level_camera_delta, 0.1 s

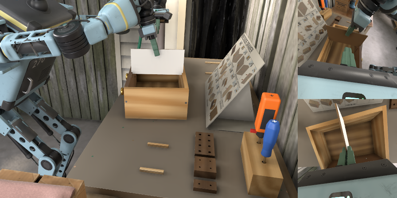R 31 310 1008, 28 96 -1, -5 0 -100, 3. L 34 252 1153, -4 52 -85, -100 -1 4, 0. Base. Camera 551, 0 46 89, 100 0 0

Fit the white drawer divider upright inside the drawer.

R499509500500500499497 L500500500 B500500500
